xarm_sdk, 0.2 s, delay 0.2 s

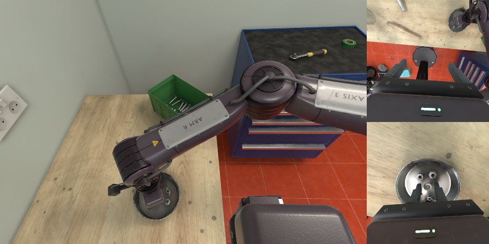R 614 -242 930, 0 0 -100, 41 -91 0, 33. L 443 -37 1327, 0 0 -100, 0 -100 0, 110. Camera 489 -67 1543, 6 -61 -79, -100 -3 -5
right.set_servo_cartesian([613.8, -241.6, 929.7, 180.0, 0.1, 24.1])
right.set_gripper_position(255)
left.set_servo_cartesian([443.0, -37.1, 1327.2, -179.9, 0.1, 0.0])
left.set_gripper_position(850)

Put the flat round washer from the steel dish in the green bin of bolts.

right.set_servo_cartesian([613.2, -241.7, 922.9, 180.0, -0.1, 24.1])
right.set_gripper_position(0)
left.set_servo_cartesian([442.3, -37.3, 1327.4, -179.9, 0.1, 0.0])
